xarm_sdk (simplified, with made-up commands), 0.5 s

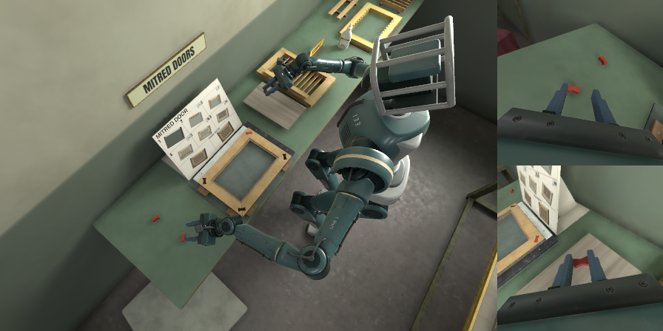R 513 -161 97, 59 54 -60, 68 -73 0, 27. L 536 572 53, 75 31 -58, 38 -92 1, 44. Base. Camera 240 709 1131, 17 -41 -90, -92 -40 1
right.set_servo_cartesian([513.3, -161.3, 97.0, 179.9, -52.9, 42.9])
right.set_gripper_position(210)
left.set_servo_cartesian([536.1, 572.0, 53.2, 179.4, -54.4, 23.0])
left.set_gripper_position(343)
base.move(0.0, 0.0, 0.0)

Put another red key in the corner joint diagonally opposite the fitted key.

right.set_gripper_position(0)
left.set_servo_cartesian([534.3, 581.4, 51.5, 179.4, -54.4, 24.1])
base.move(-0.1, -0.1, 0.0)
